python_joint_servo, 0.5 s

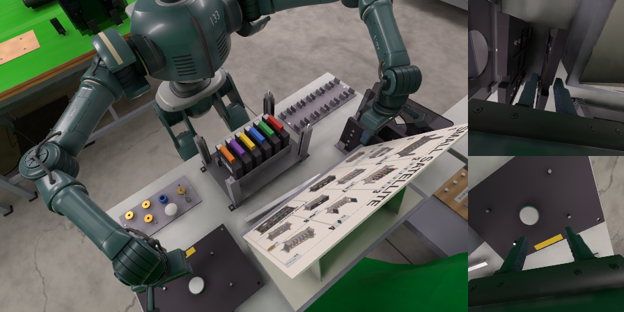R joints 88 53 -90 71 -90 88 -146, 544 -387 113, 0 0 -100, -27 -96 0, 62. L joints 107 37 -120 74 -71 75 31, 560 266 125, 0 0 -100, 0 -100 0, 28. Torso joints 364. Base. Camera 731 -255 763, -49 23 -84, 57 81 -11
right.servo_j([1.539, 0.922, -1.579, 1.248, -1.579, 1.532, -2.547])
right.gripper.move(0.062)
left.servo_j([1.865, 0.642, -2.103, 1.290, -1.236, 1.308, 0.539])
left.gripper.move(0.028)
torso.move(0.364)
base.move(0.000, 0.000, 0.000)

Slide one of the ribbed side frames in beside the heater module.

left.servo_j([1.858, 0.642, -2.104, 1.291, -1.240, 1.301, 0.540])
